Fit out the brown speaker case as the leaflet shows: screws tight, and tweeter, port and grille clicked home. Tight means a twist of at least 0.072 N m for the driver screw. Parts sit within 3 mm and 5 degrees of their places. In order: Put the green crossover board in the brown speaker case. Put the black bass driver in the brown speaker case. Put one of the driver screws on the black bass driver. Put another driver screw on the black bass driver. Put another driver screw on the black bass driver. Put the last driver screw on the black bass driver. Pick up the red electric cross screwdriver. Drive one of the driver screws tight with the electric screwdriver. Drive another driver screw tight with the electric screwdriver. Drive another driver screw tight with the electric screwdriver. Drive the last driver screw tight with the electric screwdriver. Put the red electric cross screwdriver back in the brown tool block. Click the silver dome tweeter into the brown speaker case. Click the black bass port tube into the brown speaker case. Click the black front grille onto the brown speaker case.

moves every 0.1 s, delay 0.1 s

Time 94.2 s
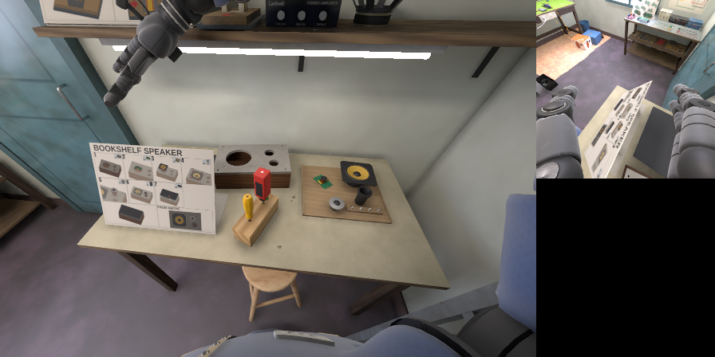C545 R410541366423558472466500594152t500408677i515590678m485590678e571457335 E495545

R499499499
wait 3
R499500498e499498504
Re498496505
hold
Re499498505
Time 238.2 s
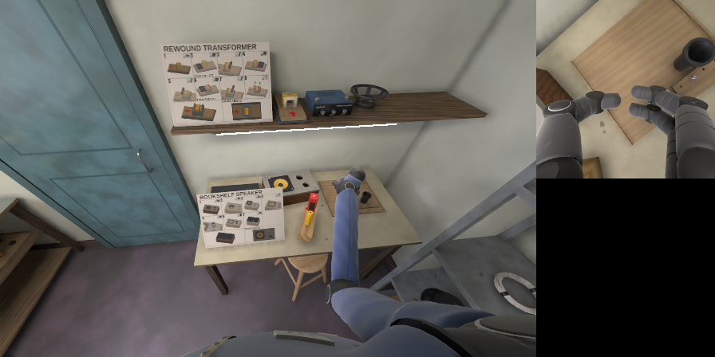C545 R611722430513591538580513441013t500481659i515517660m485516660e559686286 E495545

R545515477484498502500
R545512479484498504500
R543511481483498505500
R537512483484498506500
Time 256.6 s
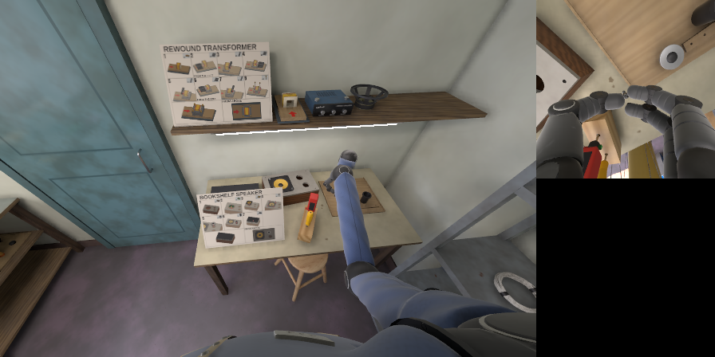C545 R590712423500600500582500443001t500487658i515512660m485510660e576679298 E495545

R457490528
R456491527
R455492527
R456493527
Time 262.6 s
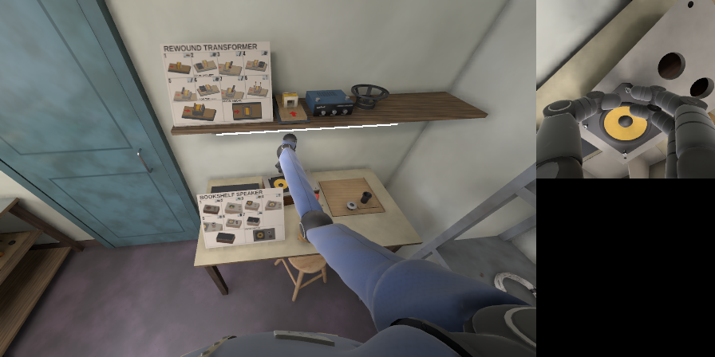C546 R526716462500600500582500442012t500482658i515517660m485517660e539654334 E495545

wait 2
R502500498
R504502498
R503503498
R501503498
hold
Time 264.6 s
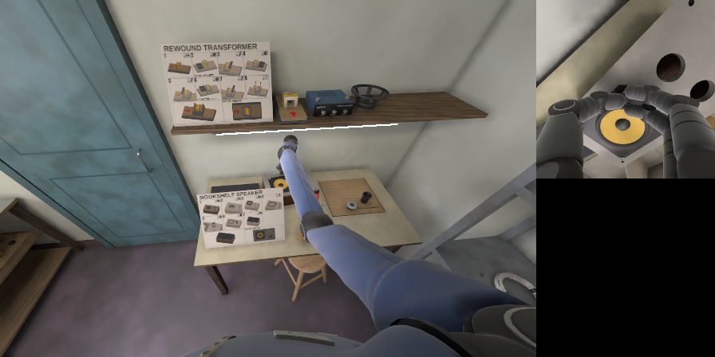C546 R527719462500600500582500443000t500488658i515508660m485509659e539655334 E495545

hold
R500499499
hold
R499499499
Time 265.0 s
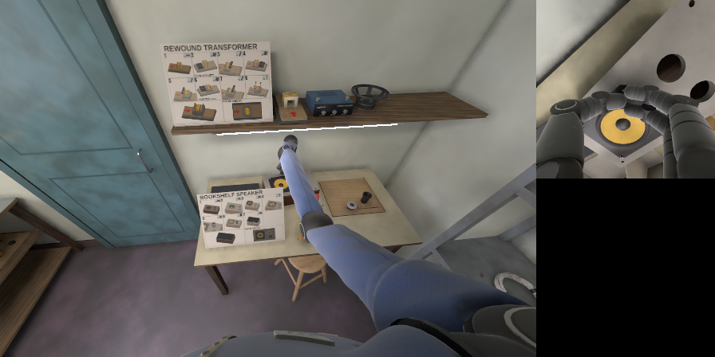C546 R527719462500600500582500443000t500489658i515507659m485508659e539654334 E495545

R498499499
R498498500
R498498500
R497498500
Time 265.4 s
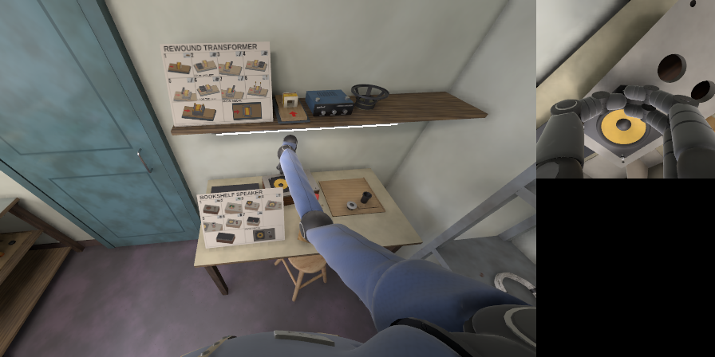C546 R527719462500600500582500443000t500490658i515507659m485508659e539654334 E495545

hold
hold
hold
hold
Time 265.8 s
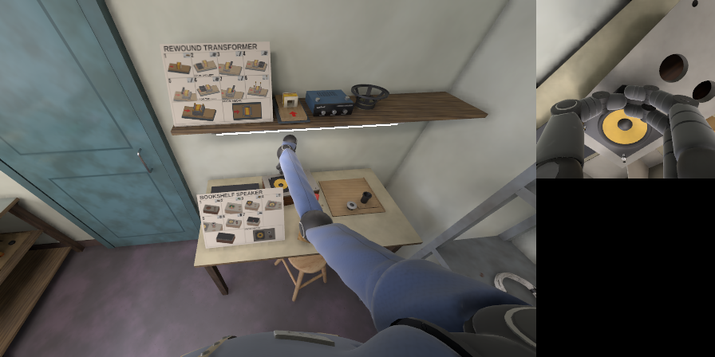C546 R526719462500600500582500443000t500490658i515507659m485508659e538654334 E495545

hold
Rt500498500i500502500m500502500
Rt500497500i500503500m500503500
Rt500495500i500505500m500505500
R499498499t500494500i500507500m500506500
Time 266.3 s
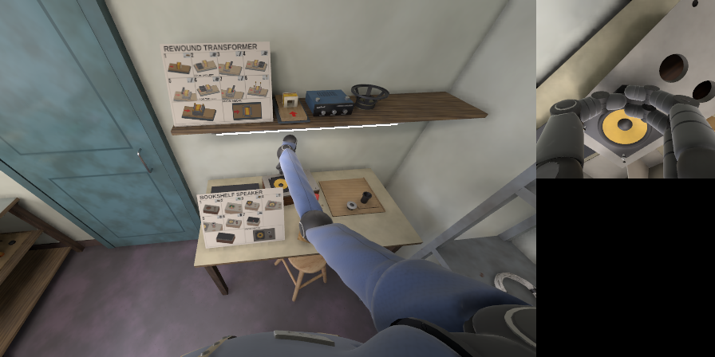C546 R526719462500600500582500443000t500488658i515509659m485510659e538654334 E495545

Ri500506500m500505500
Ri500505501m500504501
hold
hold
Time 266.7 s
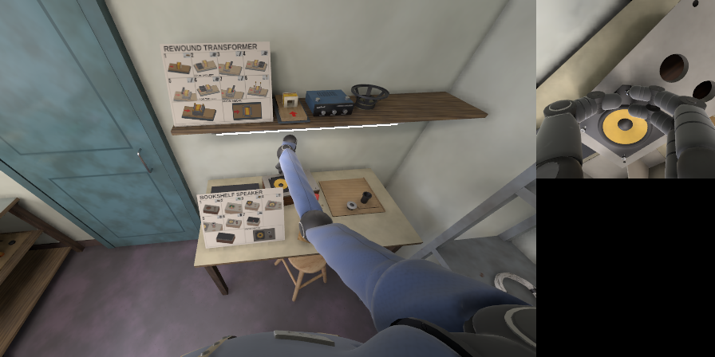C546 R526719462500600500582500443011t500483658i515516660m485516660e538654334 E495545

hold
Rt500499501
R499496499
R498492498
R498492498501501500500
R499495498
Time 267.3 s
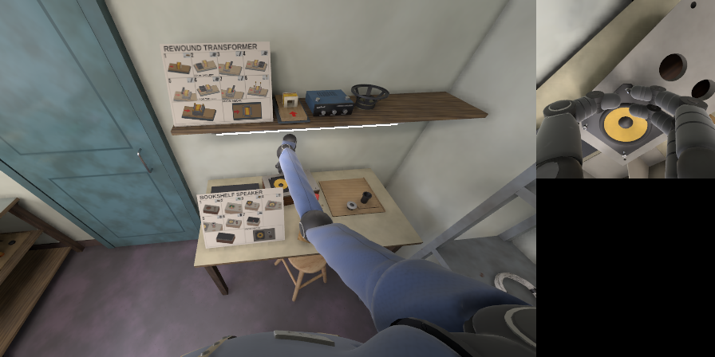C546 R526717462500600500582500443012t500482659i515517660m485516660e539654334 E495545

hold
R500498499
hold
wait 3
R502499498499499499500
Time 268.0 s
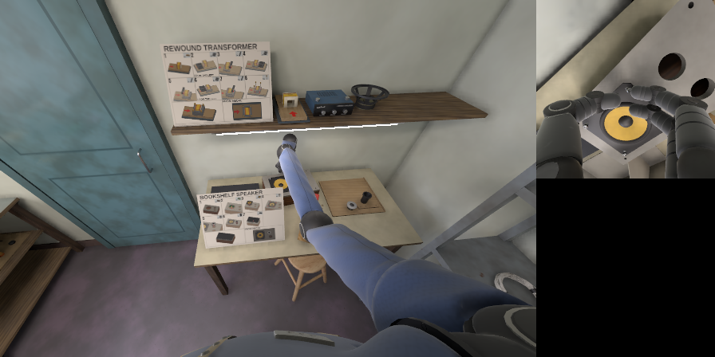C546 R526717462500600501582501442012t500481659i515517660m485516660e539654334 E495545

R505501497
R504503498
R502504498
R500502499
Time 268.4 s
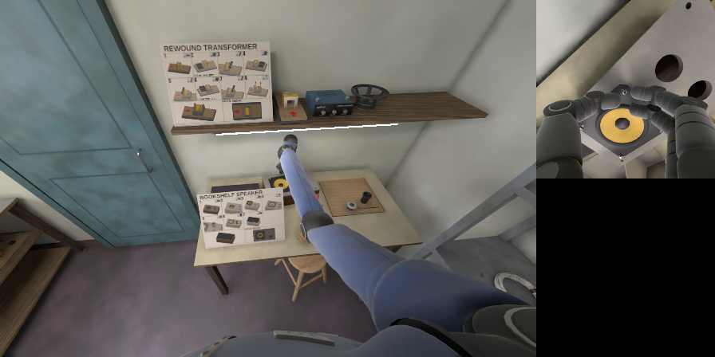C546 R528718462500600500582499443012t500481659i515517660m485516660e539654334 E495545

hold
hold
hold
Rt500506500i500495500m500495500
hold
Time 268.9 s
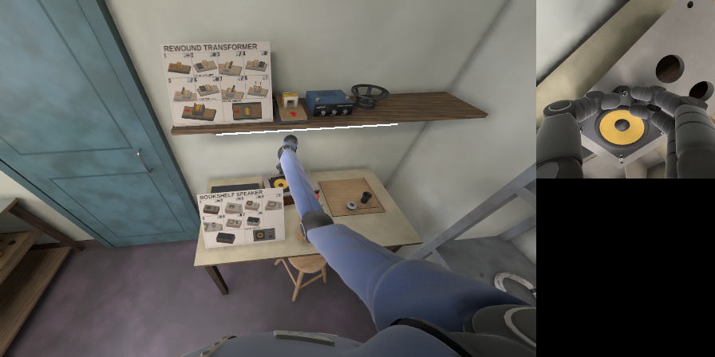C546 R528719462501600500582499443012t500482659i515517660m485516660e539654334 E495545

Ri500495500m500495500
Rt500504500i500495500m500495500
Rt500499500i500495500m500495500
Rt500500499i500500499m500500499
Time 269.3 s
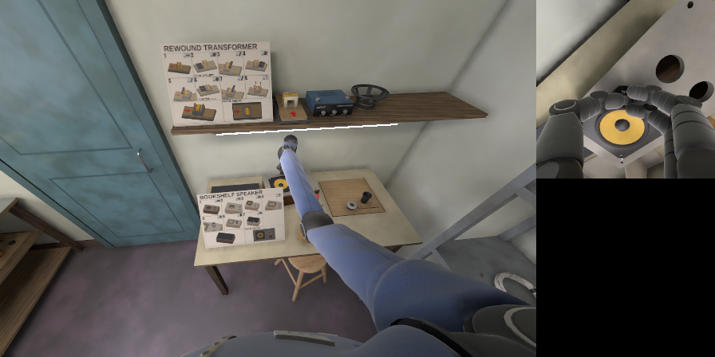C546 R528719462501600500582499443001t500487659i515510660m485510660e539654334 E495545

Rt500501498i500500499m500500499
Rt500503498i500499499m500499499
Rt500503499
hold
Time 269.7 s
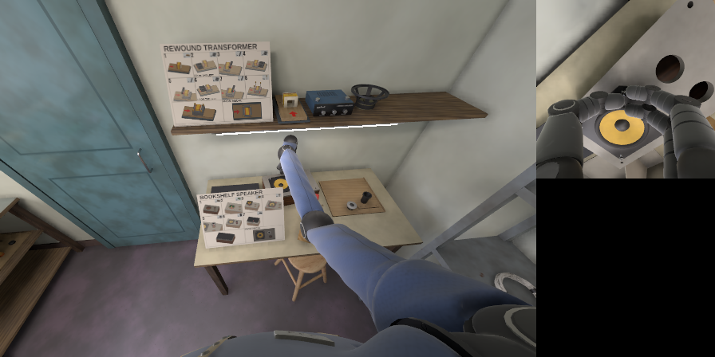C546 R528719462501600500582499443000t500487658i515509659m485509659e539654334 E495545

hold
hold
R499498498
R498498499
R497498499
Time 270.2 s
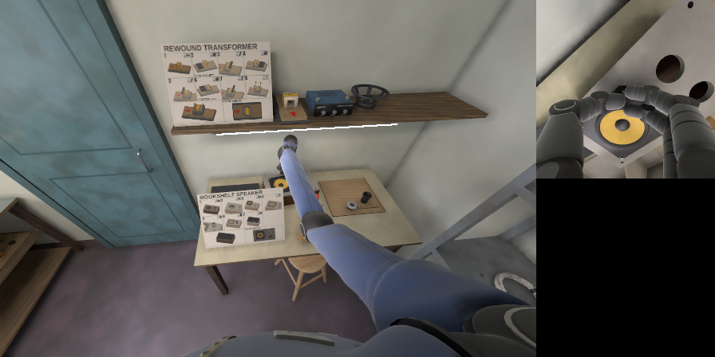C546 R528719462501600500582499443000t500488658i515508659m485508659e539654334 E495545

R497498500
R497498500
R497498500
R497498499
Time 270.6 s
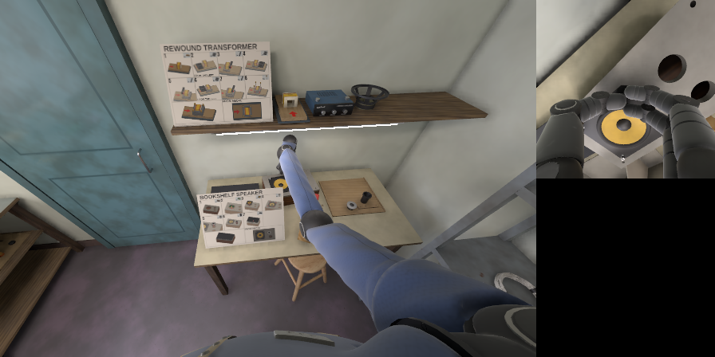C546 R527719462501600500582499443000t500489658i515508659m485508659e539654335 E495545

hold
hold
hold
Ri500501500m500501500
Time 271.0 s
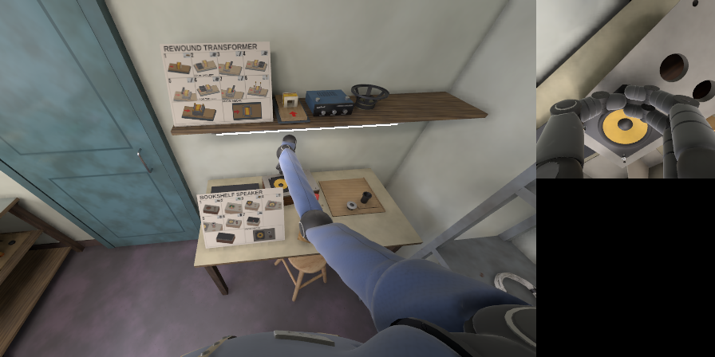C546 R526719462501600500582499443000t500489658i515508659m485508659e538654335 E495545

Rt500497501i500504501m500504501
Rt500494501i500508501m500508501
Rt500493501i500508501m500508501
Ri500507500
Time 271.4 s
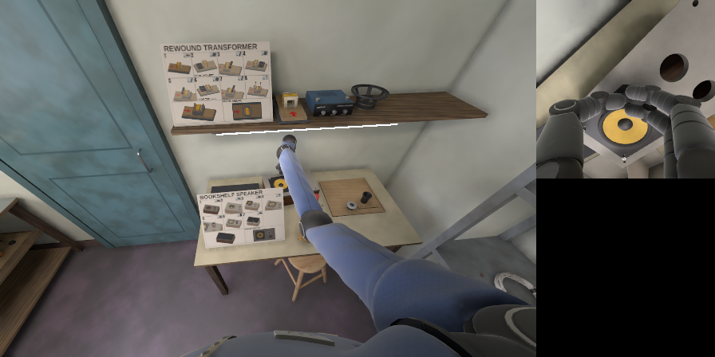C546 R526719462501600500582499443001t500487658i515511660m485511660e538654335 E495545

Ri500503500
hold
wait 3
R500496499
R500492498
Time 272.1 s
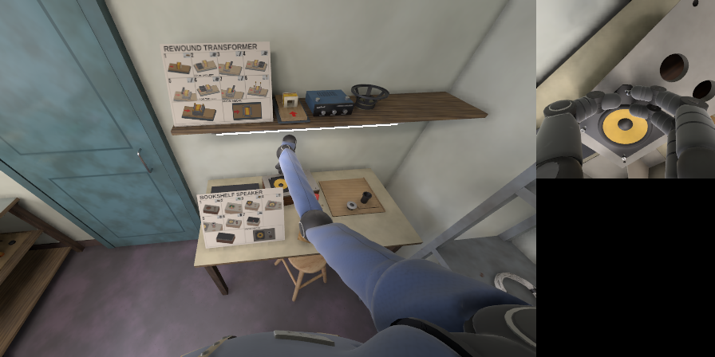C546 R526719462501600500582499443012t500482659i515517660m485517660e538654335 E495545

R500491498501501501500
hold
R499498498500500500500
hold
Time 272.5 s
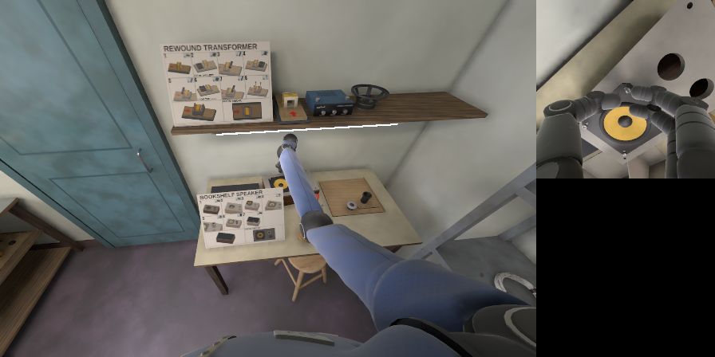C546 R526716462500600501582501442012t500482659i515517660m485517660e539654334 E495545

hold
hold
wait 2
R502500498
R504502498
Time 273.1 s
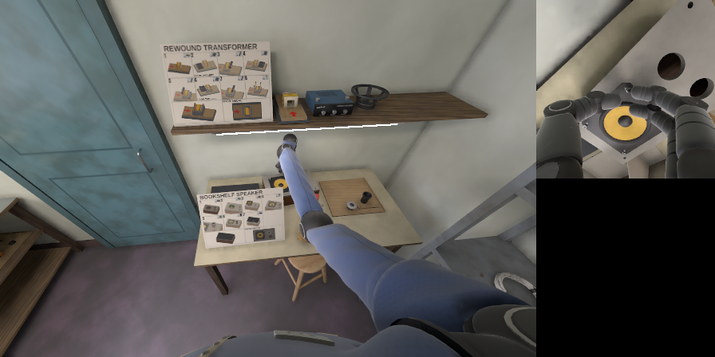C546 R526717462500600500582500443012t500482659i515517660m485517660e539654334 E495545

R504503498
R501503498
hold
R499499499
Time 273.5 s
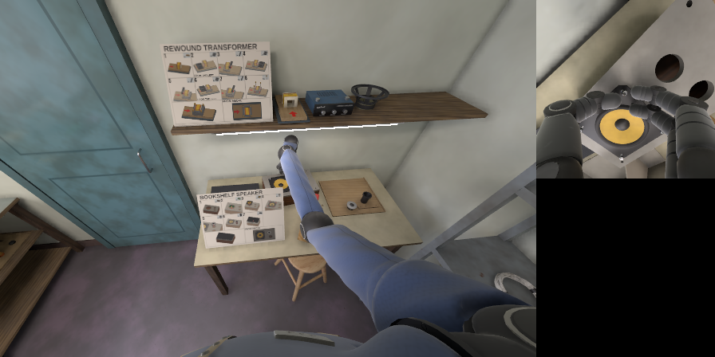C546 R528719462500600500582500443012t500482659i515517660m485517660e539655334 E495545

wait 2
Rt500505500i500496500m500496500
Rt500506500i500495500m500495500
Rm500495500
Rt500504500i500495500m500495500
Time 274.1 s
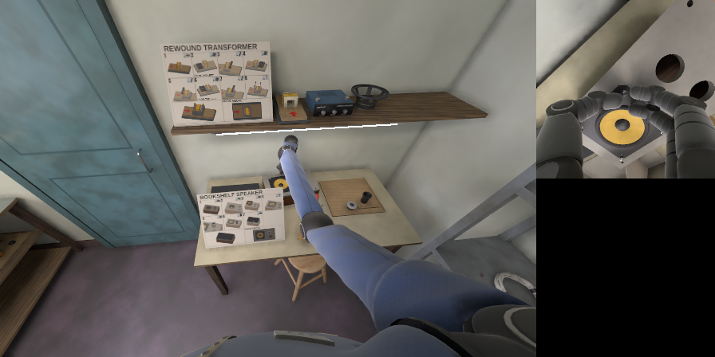C546 R528719462500600500582500443006t500486659i515514660m485514660e539655334 E495545

Rt500499500i500495501m500495500
Ri500495500m500495499
Rt500501499i500500499m500500499
Rt500503499i500500499m500499499
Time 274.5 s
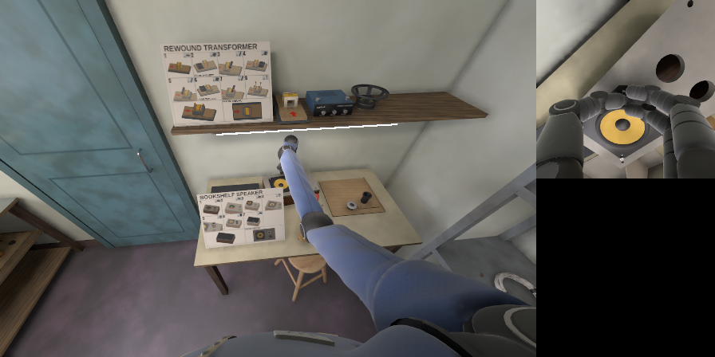C546 R528719462500600500582500443000t500487659i515509660m485508660e539655334 E495545

hold
Rt500503499
hold
hold
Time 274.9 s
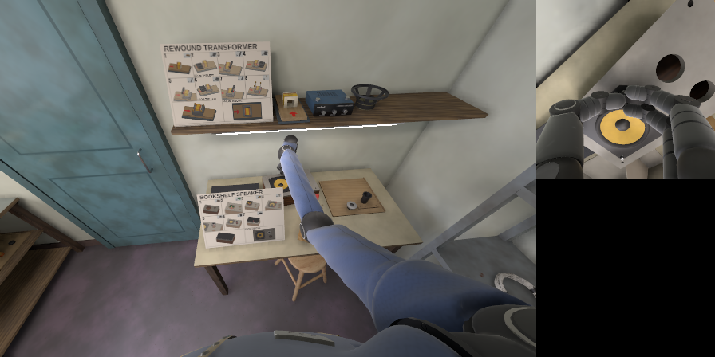C546 R528719462500600500582500443000t500488659i515509659m485508659e539655334 E495545

hold
R499499499
R498499499
R497498500t500502499
R497498500
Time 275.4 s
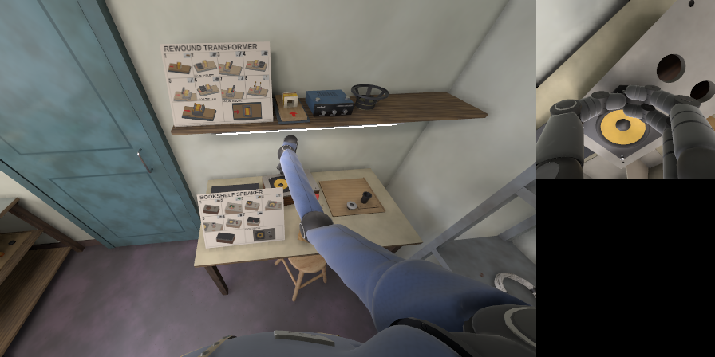C546 R527719462500600500582500443000t500489658i515509659m485507659e539654334 E495545

R497498500
R497498500i500499500
hold
hold
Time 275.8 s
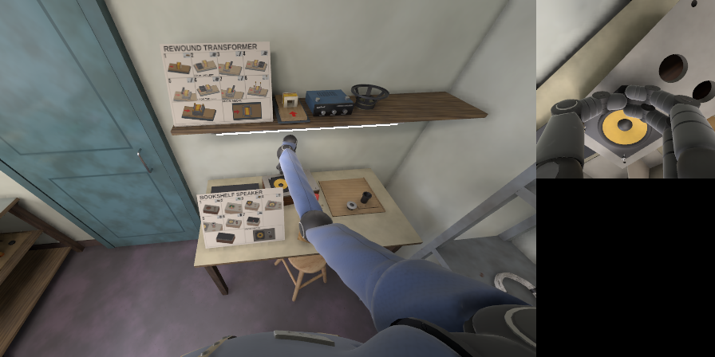C546 R526719462500600500582500443000t500490658i515509659m485507659e538654334 E495545

hold
Ri500501500
Rt500497500i500504500m500504500
Rt500493501i500507501m500508501
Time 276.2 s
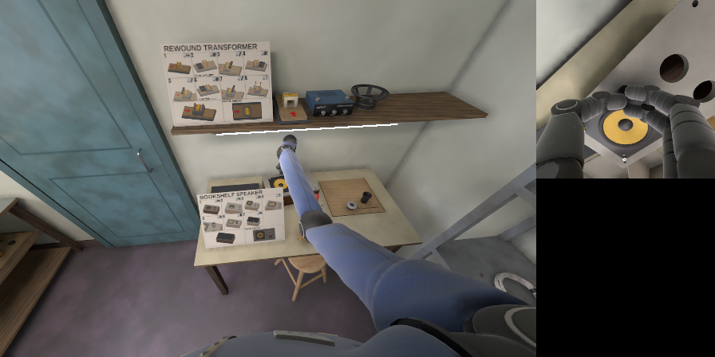C546 R526719463500600500582500443000t500490658i515508659m485507659e538654334 E495545

Rt500492501i500508501m500509501
hold
Ri500503500
hold
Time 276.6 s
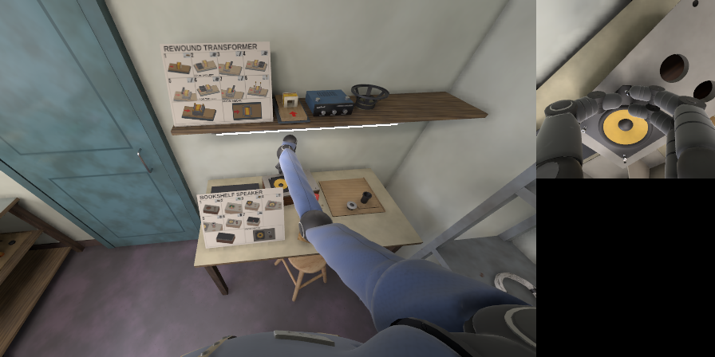C546 R526719462500600500582500443010t500483659i515516660m485516660e538654334 E495545

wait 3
R499496498
R499492497499500500500
R499492497
R499495498
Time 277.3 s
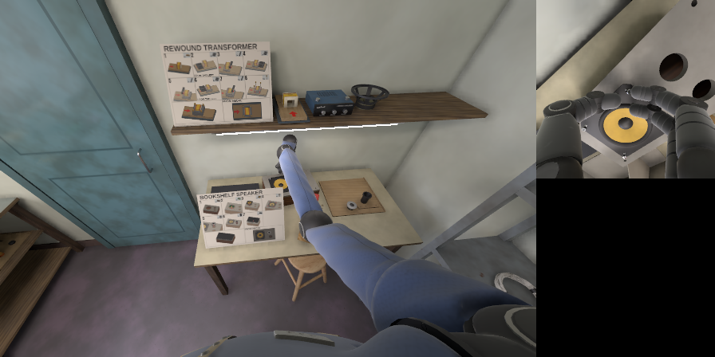C546 R526717462500600500582500443012t500482659i515517660m485517660e539654334 E495545

hold
hold
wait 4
R503499498501499499500
R505501498
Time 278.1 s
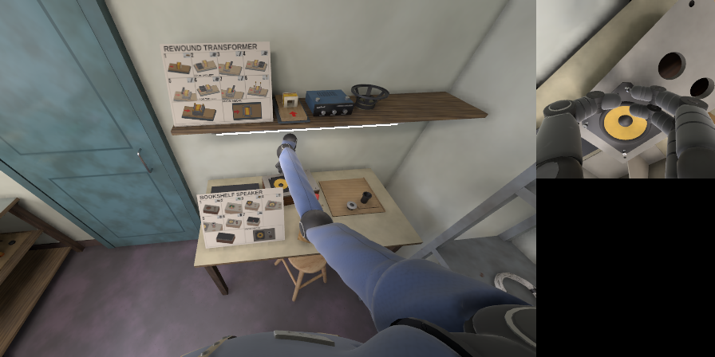C546 R526717462500600500582500443012t500482659i515517660m485517660e539654335 E495545

R504503498
R501503499
hold
hold
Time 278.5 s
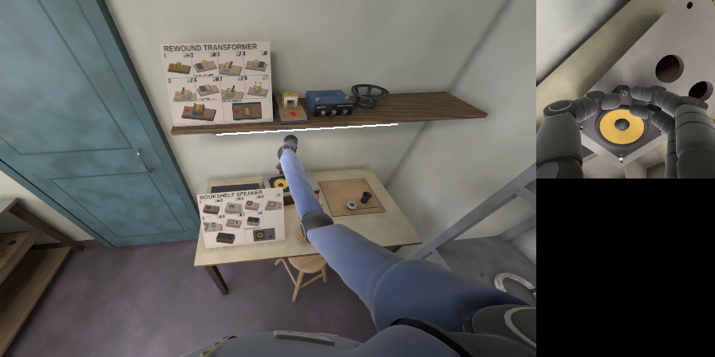C546 R528719462500600500582500443012t500482659i515517660m485517660e539654334 E495545

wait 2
Rt500505500i500496500m500496500
Rt500506500i500495500m500495500
Ri500495500m500495500
Rt500504500i500495500m500495500
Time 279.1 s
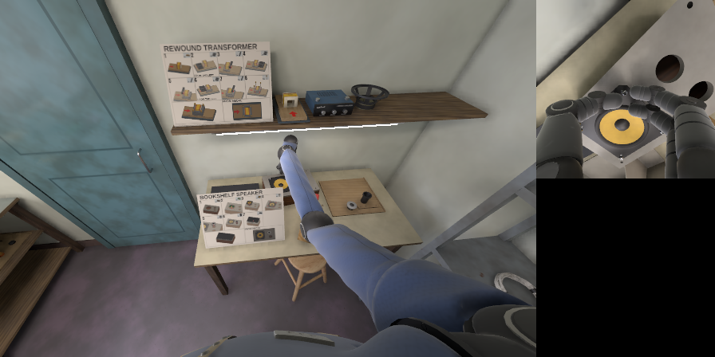C546 R528718462500600500582500443006t500485659i515514660m485514660e539654334 E495545

Rt500499500i500495500m500495500
Ri500495500m500495500
Rt500501498i500500499m500500499
Rt500503499i500500499m500500499
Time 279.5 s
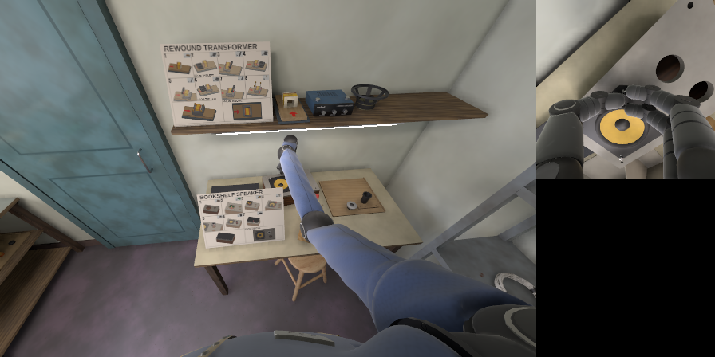C546 R528718462500600500582500443000t500487659i515509660m485509660e539654334 E495545

Rm500500499
hold
Rt500502499
hold
hold
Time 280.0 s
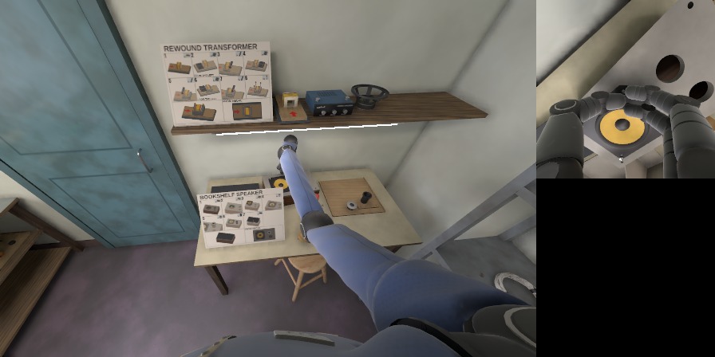C546 R528718462500600500582500443000t500488658i515509659m485508659e539654334 E495545

R499499499
R498499499
R498498500
R497498500
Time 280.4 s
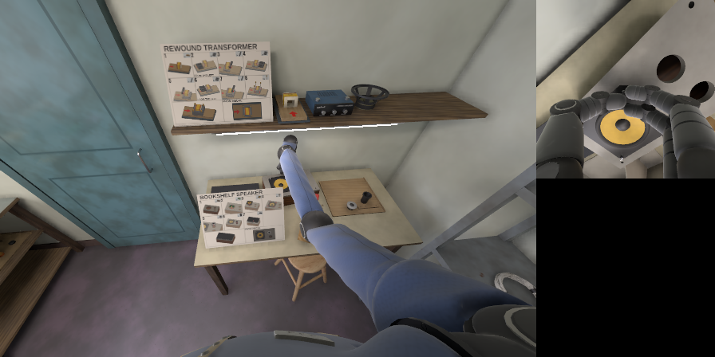C546 R527719462500600500582500443000t500489658i515509659m485508659e539654334 E495545

hold
R497498499
hold
hold
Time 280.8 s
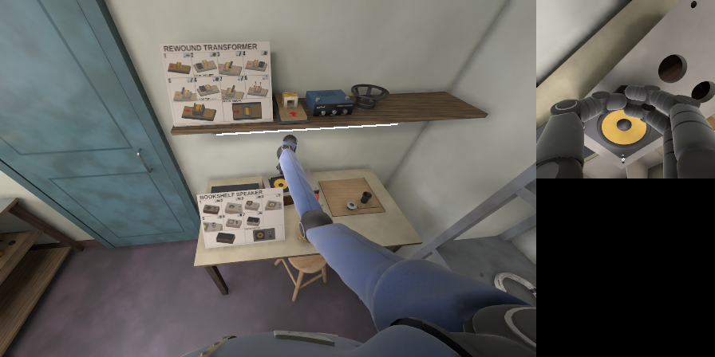C546 R527719462500600500582500443000t500490657i515509659m485508659e539654334 E495545

R499498499
hold
hold
hold
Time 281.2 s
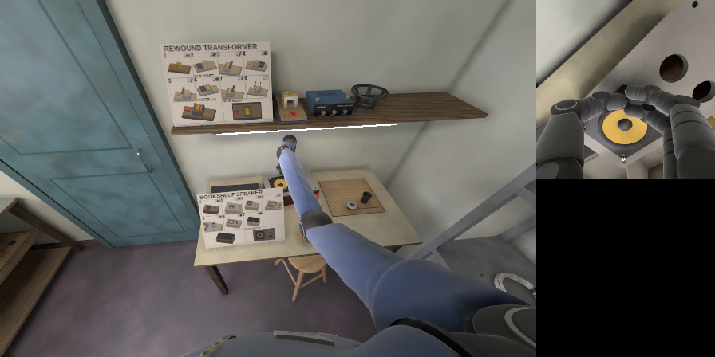C546 R526719462500600500582500443000t500490657i515509659m485508659e538654334 E495545

hold
Rt500498500i500502500m500502500
Rt500494501i500506501m500506501
Rt500492501i500508501m500509501
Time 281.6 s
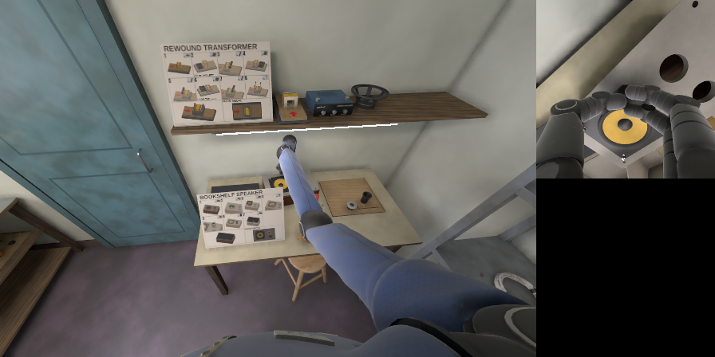C546 R526719462500600500582500443000t500490657i515509659m485508659e538654334 E495545

Rt500493501i500507501
hold
Ri500502500
hold
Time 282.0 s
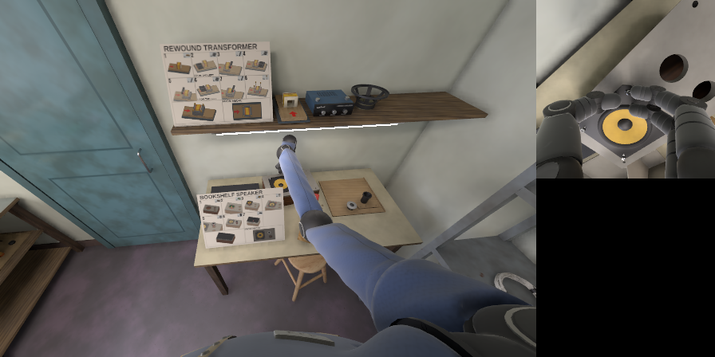C546 R526719462500600500582500443013t500481659i515517660m485517660e538654334 E495545

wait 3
R502498498
R503497497
R503500497
R501502498
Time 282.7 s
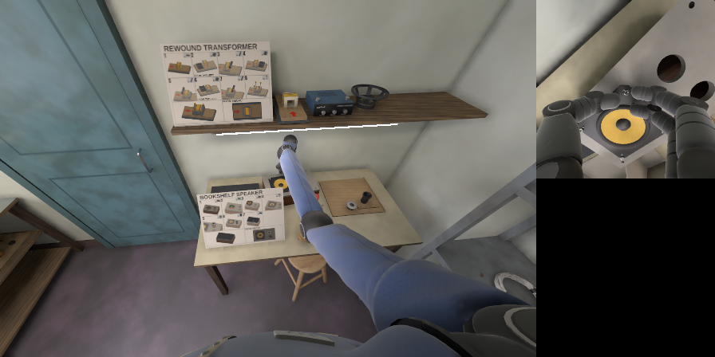C546 R527718462500600500582500443014t500481659i515517660m485517660e539654334 E495545

R500502499
hold
R499498499
hold
hold
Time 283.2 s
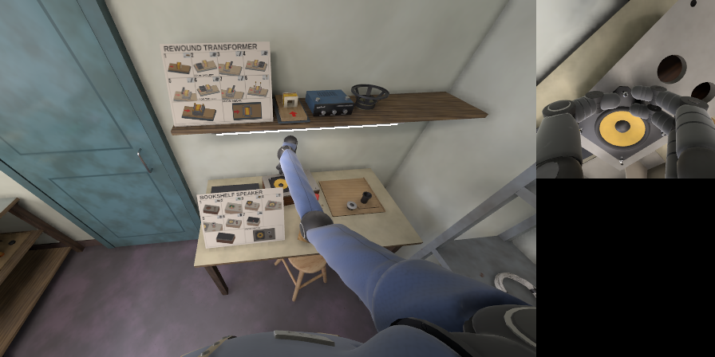C546 R528720462500600500582500443014t500481659i515517660m485517660e539654334 E495545

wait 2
Rt500506500i500495500m500495500
hold
Ri500495500m500495500
Rt500504500i500495500m500494500
Rt500503500i500495500m500495500
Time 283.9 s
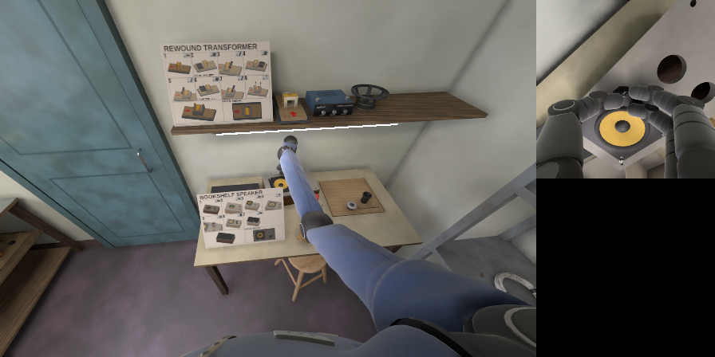C546 R528720462500600500582500443004t500486659i515513660m485513660e539654334 E495545

Rt500503500i500495500m500495500
Rt500501500i500499500m500499500
Rt500501499i500498499m500499499
Ri500498498
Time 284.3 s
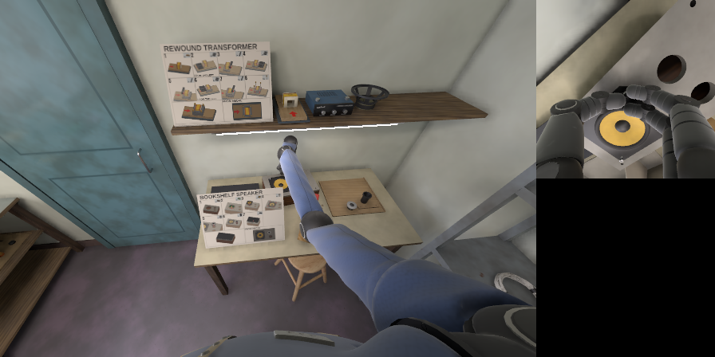C546 R528719462500600500582500443000t500488659i515510661m485508660e539654334 E495545

Rt500502498i500497498m500498499
hold
hold
hold
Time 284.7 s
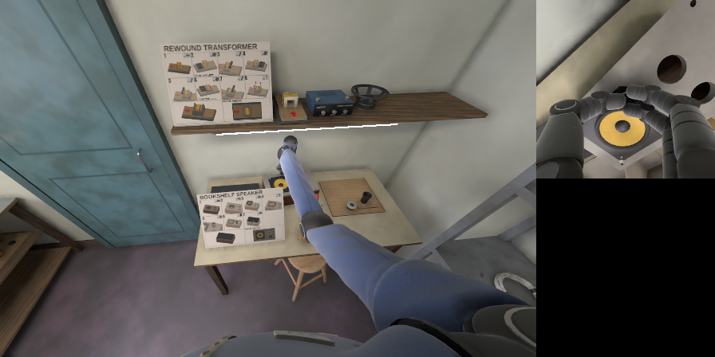C546 R528719462500600500582500443000t500489658i515510661m485507659e539654334 E495545

hold
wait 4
R499498499
R498498499
R498498500
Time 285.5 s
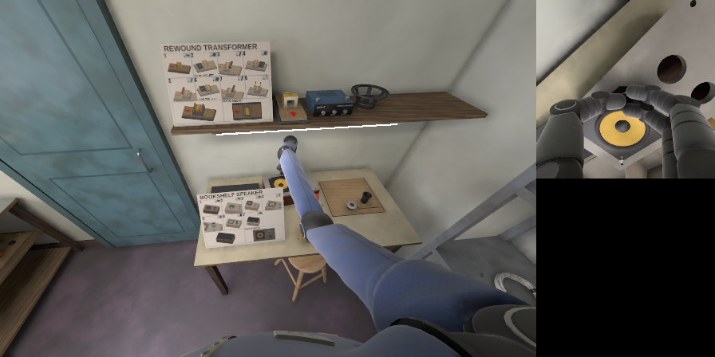C546 R527719462500600500582500443000t500489658i515510661m485506659e539654334 E495545

R497498500
hold
R497498499
hold
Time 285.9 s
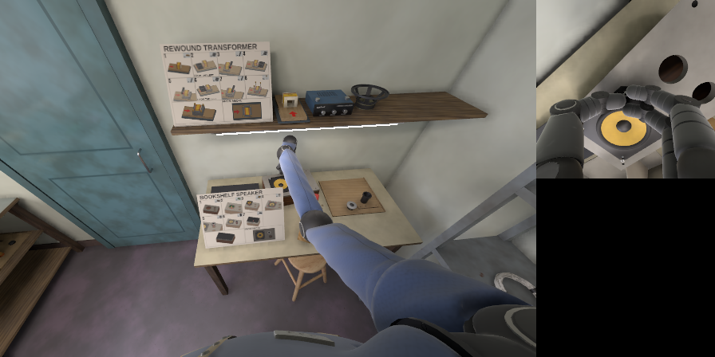C546 R527719462501600500582500443000t500489658i515510660m485506659e538654334 E495545

hold
hold
hold
hold
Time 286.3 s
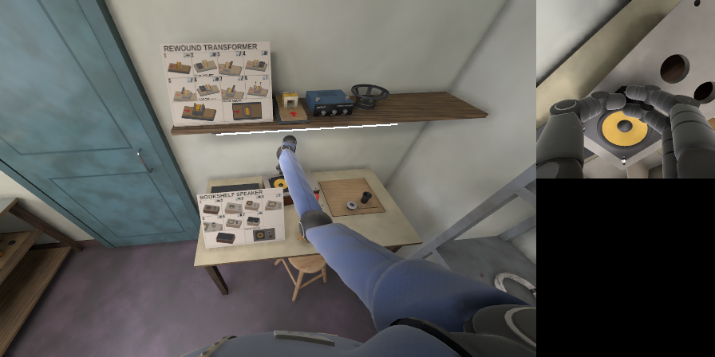C546 R527719462500600500582500443000t500489659i515509660m485506659e538654334 E495545

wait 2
Rt500501500i500499500
Rt500500499i500499500
Rt500498500i500502500m500502500
Rt500497500i500503500m500503500
Rt500496500i500505500m500505500
Rt500492500i500508500m500511500
Rt500491500i500509500m500512501
Rt500494500
